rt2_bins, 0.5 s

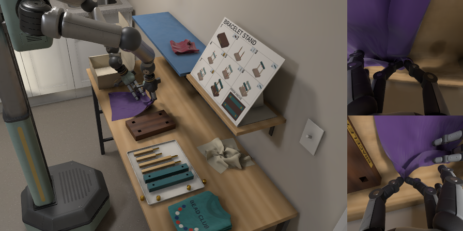R 581 -94 80, 18 19 -97, -2 98 19, 1, tips 0 -12 145, 23 77 145, 0 7 146, -23 77 145. L 556 94 22, 51 -12 -85, 14 99 -6, 0, tips 0 7 146, 23 -90 139, 0 -10 147, -23 -90 139. Base. Camera 81 -1495 1113, 33 72 -61, 92 -39 3

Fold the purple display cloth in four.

0 120 127 131 125 127 128 255 128 128 128 128 128 128 128 128 128 128 128 128 120 125 141 139 127 133 255 128 128 128 128 136 132 128 128 128 128 133 131 128 128 128
